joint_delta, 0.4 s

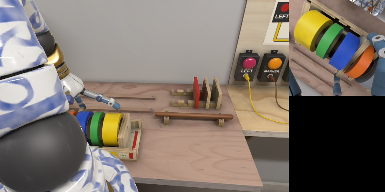R joints -42 21 -15 132 -16 37 -49, 353 83 106, -1 -29 -96, 1 96 -29, 142, tips 0 -112 126, 67 37 146, -65 38 146. Torso joints 554. Base. Camera -113 -163 527, 81 11 -58, 11 -99 -4

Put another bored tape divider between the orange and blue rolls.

R503521502503499474505500t500501501i490498502m513498502 B500500500
